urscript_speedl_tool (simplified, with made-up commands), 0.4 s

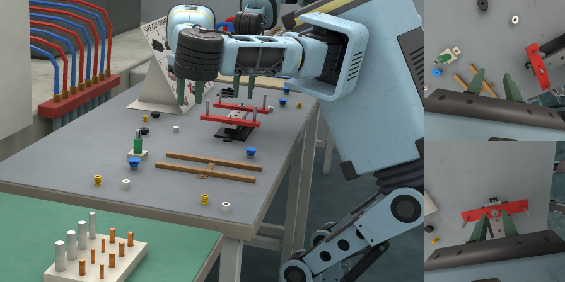R 122 482 1851, 0 100 -1, 96 -1 -27, 31. L -32 448 1629, 1 100 0, 86 -1 51, 42. Base. Camera 581, 2 32 95, 100 -6 0

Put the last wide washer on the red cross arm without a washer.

right: speedl(in_tool([0.214, 0.016, 0.000, 0.01, 0.00, 0.11]), a=5)
right: rq_move(183)
left: speedl(in_tool([0.000, 0.000, 0.000, 0.00, 0.00, 0.00]), a=5)
left: rq_move(158)
set_base([0.000, 0.000, 0.000])
